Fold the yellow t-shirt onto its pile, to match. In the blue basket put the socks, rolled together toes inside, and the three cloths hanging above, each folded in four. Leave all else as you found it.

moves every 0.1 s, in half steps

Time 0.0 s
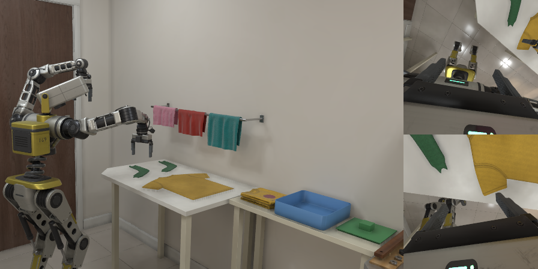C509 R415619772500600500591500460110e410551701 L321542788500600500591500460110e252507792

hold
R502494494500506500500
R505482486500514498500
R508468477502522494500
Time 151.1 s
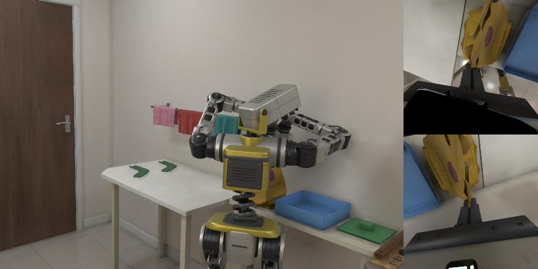C509 R606594724484594528431468566004e664564663 L582594701484594528568532434003e520530696

R504424496520498522500 L506424494522498522500e542460451
R496424504521500520500 L496424504521500520500e525466456
R485420515519502517500 L485422513519502517500e509466463
R476418522519504517500 L476420520519502515500e497460458
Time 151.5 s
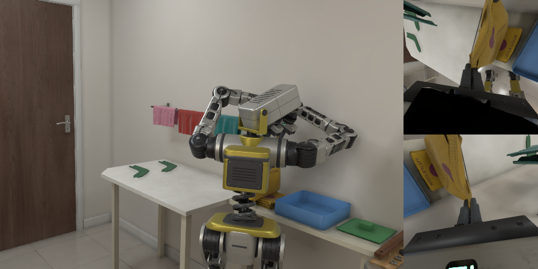C509 R604577725471586542437450560004e668561658 L581577702471586541563550440003e526522686

R468416528519504517500 L470420526519504515500e487456453
R464418529519504515500 L464420529517504515500e482468469
R466420528519504515500 L462424531517504515500e479480482
R468428524519504515500 L461430533517504517500
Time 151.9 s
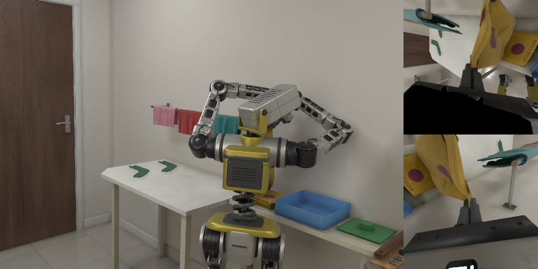C509 R597560731463576553446436554004e664556661 L573561708464577553555563445003e522515679

R477440514517510515500 L464440529517508515500
R486448505515516513500e498480494 L468448528517514513500
R490454499513522511500e501476490 L472454526515522511500
R494460496511528509500e497474492 L476458522511528509500
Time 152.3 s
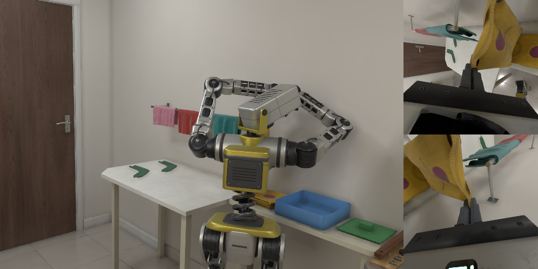C509 R594549732465566566459426553004e663552660 L567549714464567565541574447003e515512677

R492462493511532509500e492472493 L478462522511532509500
R491462491511532509500e488468495 L478464522511532509500
R491464489510532507500 L476464520511532509500
R491468485510532507500 L479468518510532507500
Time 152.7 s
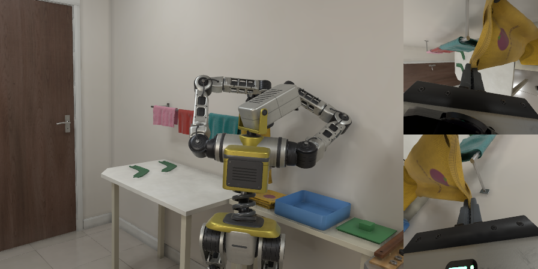C509 R592542730478559577476420555004e661545659 L562542718478559577524580445003e504510676

R487474483509532509500 L479472518510532507500
R487478483509532509500 L479476518511530509500
R489482481510528507500 L481482517509528509500
R489488481510526507500 L483486515508526507500
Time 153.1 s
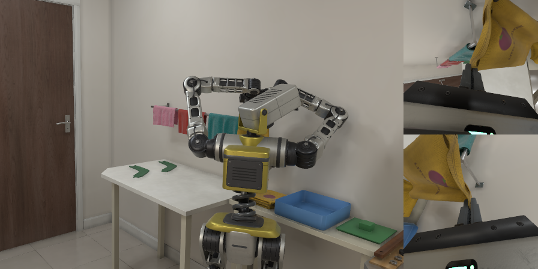C509 R589537726493553585493415552004e657539659 L557537722492553584507585447003e491512677

R493494485508522507500 L487492511508522505500
R493496489504516504500 L489496507506516504500e466508497
R496496494502508502500 Le482502495
hold
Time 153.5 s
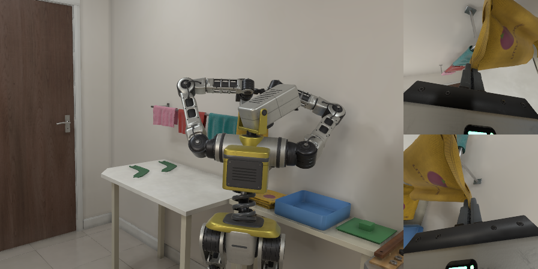C509 R588536724500550587500413550004e653536660 L556536723499550587500587450003e484514677

L502500500500502500500
hold
L498500502500500500500
hold
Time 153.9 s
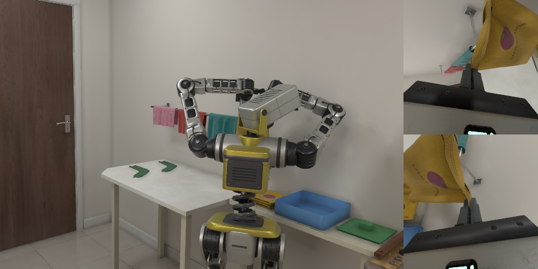C509 R588536724500550587500413550004e653536660 L556536723500550586500586450003e484514677

L500500500
hold
hold
hold
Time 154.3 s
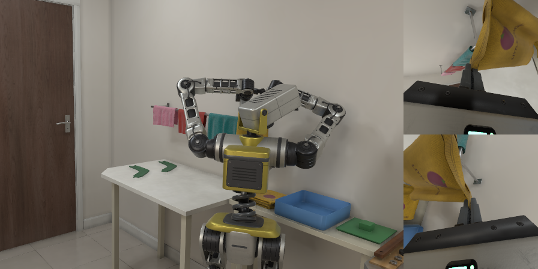C509 R588536724500550587500413550004e653536660 L556536723500550586500586450003e484514677

hold
hold
hold
hold
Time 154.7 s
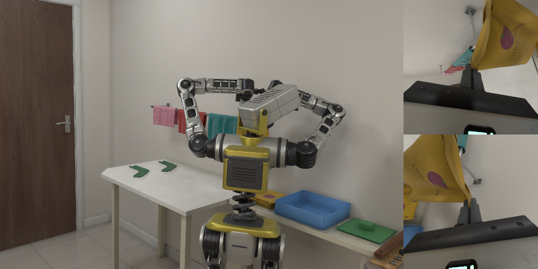C509 R588536724500550587500413550004e653536660 L556536723500550586500586450003e484514677

hold
hold
hold
hold
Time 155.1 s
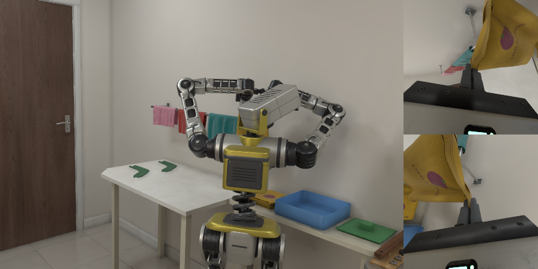C509 R588536724500550587500413550004e653536660 L556536723500550586500586450003e484514677

hold
hold
hold
hold
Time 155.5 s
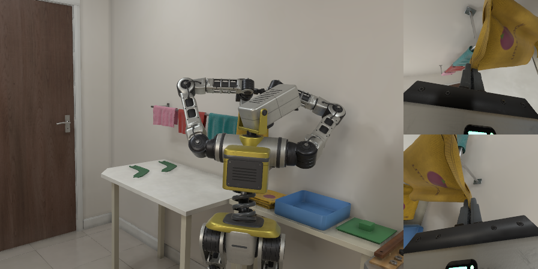C509 R588536724500550587500413550004e653536660 L556536723500550586500586450003e484514677

hold
hold
hold
hold
hold
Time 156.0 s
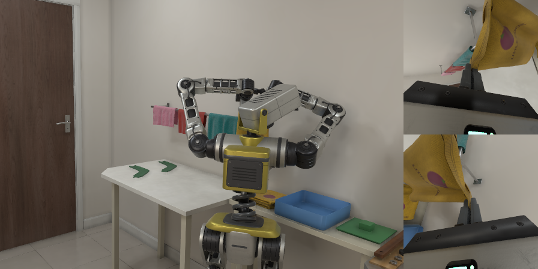C509 R588536724500550587500413550004e653536660 L556536723500550586500586450003e484514677

hold
hold
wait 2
B499500504
B497500514
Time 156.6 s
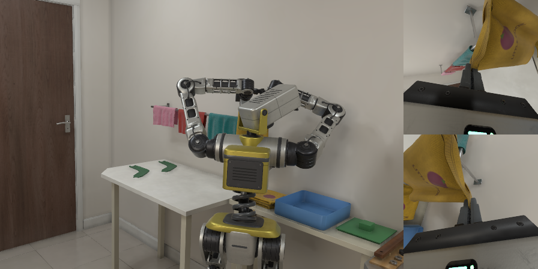C509 R587536724499550587500413550004e653536660 L555536723499550586500586450003e484514676

B495500526
L498500500 B493500538
R498500500 L498500500 B491500548
R498500500 B489499557
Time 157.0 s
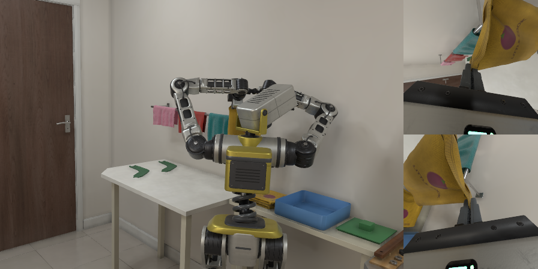C509 R573536724488550586494413550004e647536667 L541536719489550586507586450003e477514666

L498500498 B487499564
L498500498 B486499571
R498500500 B485499576
B485499579
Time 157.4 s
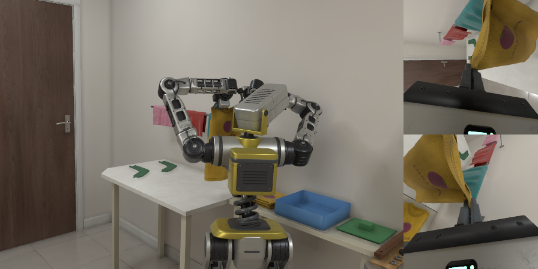C509 R547537719470550581483413547004e633536679 L517536708471550581517586453003e466514643

B485499579
B485499578
B486499575
B486499571
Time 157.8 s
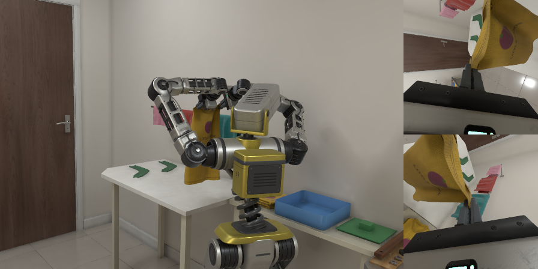C509 R522536708453550572473413542004e614536689 L495536690453550573527586458003e461514615

L500500500500498500500 B487499565
B489499557
B491499548
R502500502 L502500504 B493500538
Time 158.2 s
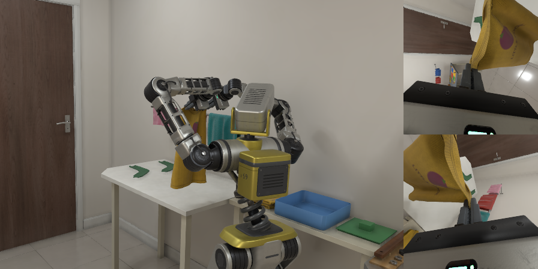C509 R507537698442550564467413537004e599536694 L483536675441550564534586463003e461514594

B495500527
R502500500 B497500515
R504500502 L502500502
hold
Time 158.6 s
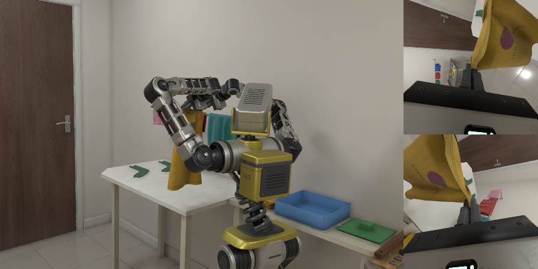C509 R504536695439550562465413536004e595536695 L481536672439550561535586464003e462514588

R500500500
hold
hold
hold
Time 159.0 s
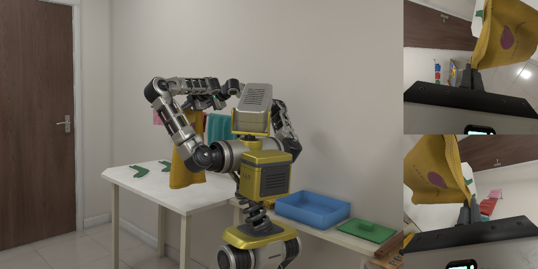C509 R504536695439550562465413536004e595536695 L481536672439550561535586464003e462514589

hold
hold
hold
hold
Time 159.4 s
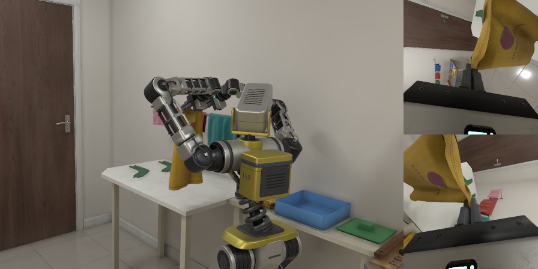C509 R504536695439550562465413536004e595536695 L481536672439550561535586464003e462514588

hold
hold
hold
hold
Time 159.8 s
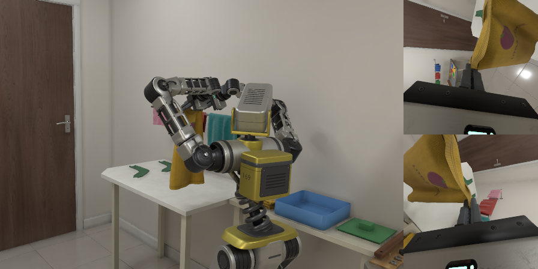C509 R504536695439550562465413536004e595536695 L481536672439550561535586464003e462514588

hold
hold
hold
hold
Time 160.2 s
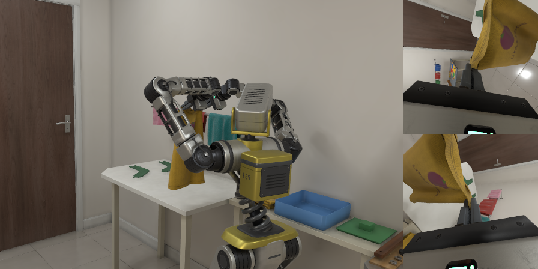C509 R504536695439550562465413536004e595536695 L481536672439550561535586464003e462514588

hold
hold
hold
hold
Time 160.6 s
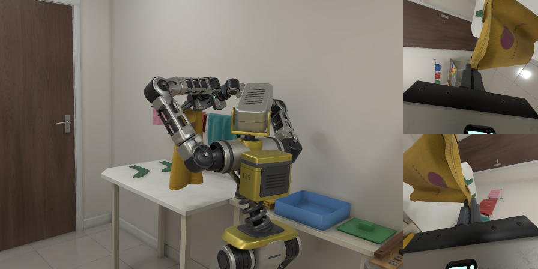C509 R504536695439550562465413536004e595536695 L481536672439550561535586464003e462514588

hold
hold
hold
hold
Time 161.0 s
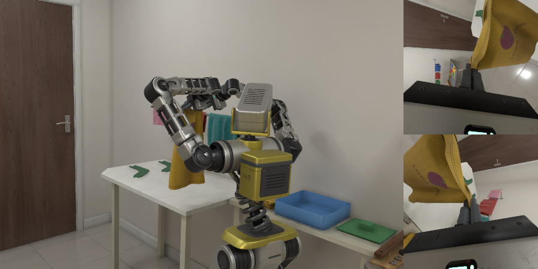C509 R504536695439550562465413536004e595536695 L481536672439550561535586464003e462514588

hold
hold
hold
hold
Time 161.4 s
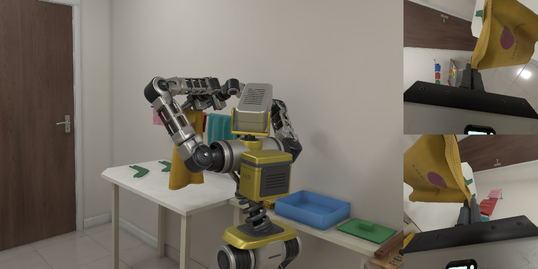C509 R504536695439550562465413536004e595536695 L481536672439550561535586464003e462514588

hold
hold
hold
hold
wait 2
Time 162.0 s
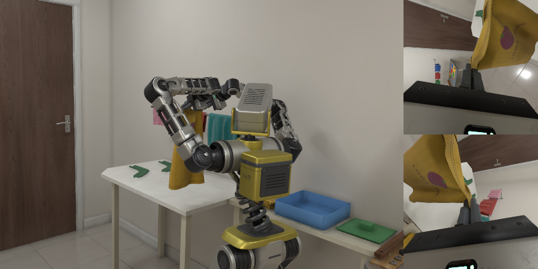C509 R504536695439550562465413536004e595536695 L481536672439550561535586464003e462514588

hold
R497502516502500500500 L497502516502500502500
R493504534504500502500 L493504534
R488508551504500504500 L488508551504500504500
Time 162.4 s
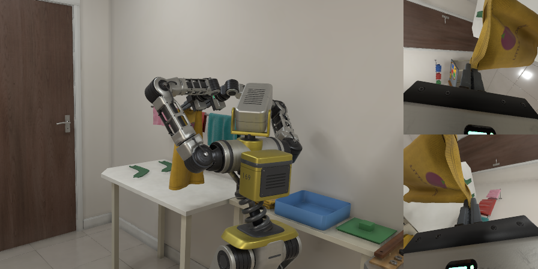C509 R503537699439548562466413535004e596537695 L480537676438549562534587465003e463514591

R485508561506500506500 L485508561506500504500
R485508565506500506500 L483508565508500505500
R483508567506500504500 L483508565508500507500e511508537
R481510565508500505500 L481510565506500506500e511508535
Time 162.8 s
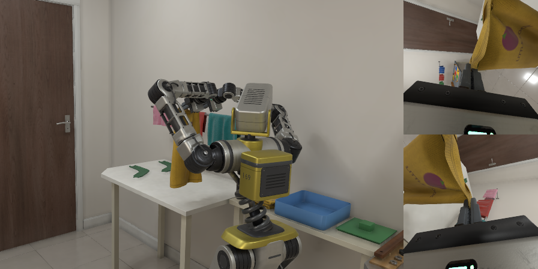C509 R499539713437544564469410532004e597543698 L476539690436544563531590469003e464516599

R481512563508500507500 L481510563506502506500e509512537
R479510563506500506500 L479512563508502505500e505514536
R477510560506500506500 L477512560508500505500
R476512558506500504500 L476512558508500507500
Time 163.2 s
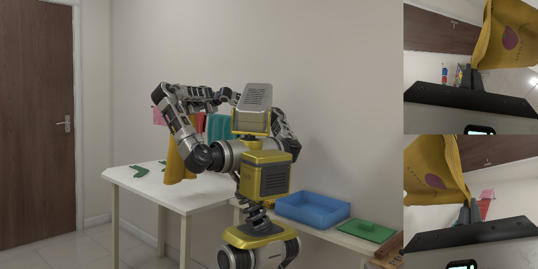C509 R494541726435539566473408528004e596547700 L471541703435539565527592473003e466519607

R474514558508500505500 L474512558506500506500
R472512556508500507500 L472512556506502506500
R470512554506500506500 L470512554506500504500
R468512552506500506500e478514502 L468512554508500505500
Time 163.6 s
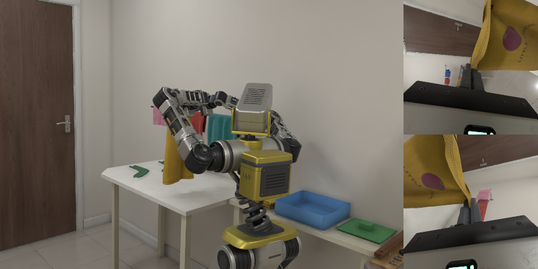C509 R488544738434534567477406524004e592552702 L465544716433534567524594476003e467524615

R466514554508500507500e476512500 L466512554508500507500
R462512555508500507500 L462514555507502509500e508522529
R458512559508500507500 L458512557508502507500
R453512561508500507500 L453512561508500507500
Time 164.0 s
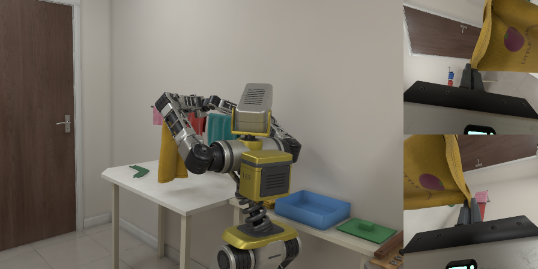C509 R479547751433527569481404519004e585555701 L456547728432527568519596481003e468529621

R449514562507500509500 L449514564508500507500
R449514562507500509500 L449514564508500507500
R451514561507500509500 L451514561507500509500
R456514553510500507500 L456516553509500509500
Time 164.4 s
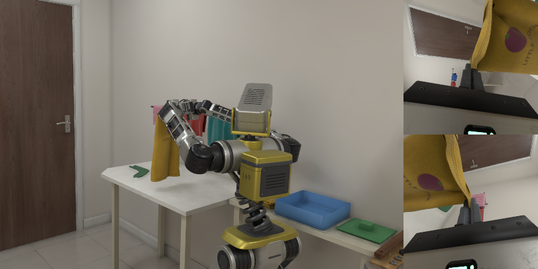C509 R469550764431520570486402514004e572559698 L446550741431520569514598485003e471539631

R460516547510500507500 L463518545510500507500
R471522534507500509500 L471520536508502507500
R480526523505500508500 L480526525506502506500e513524517
R495538508 L495538508e500512506
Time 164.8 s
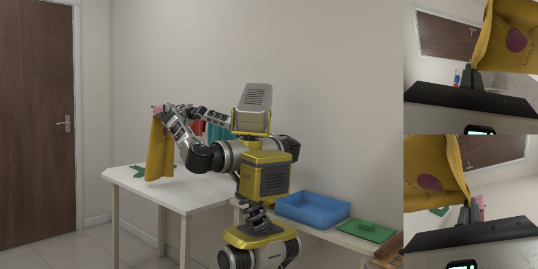C509 R463556771430513570491401510004e562562694 L440555748431513571509599490003e474547637

R509548493498500498500 L511550491500500498500
R524550478494500494500 L522550476496498494500
R533542464492500493500 L533542466492498493500
R541538459492500493500 L539536459490500493500
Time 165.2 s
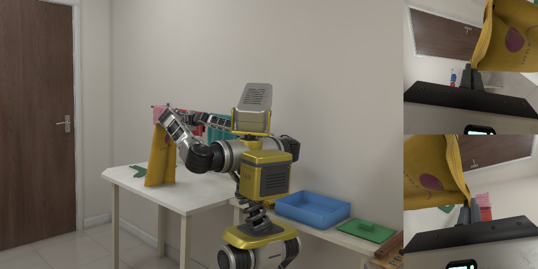C509 R469566765431519570487402513004e571568699 L445565742431519570513598487003e470546634

R539534461492500493500e561508521 L537534459493500491500
R524524474 L524522474494500494500
R509508491498500498500
hold
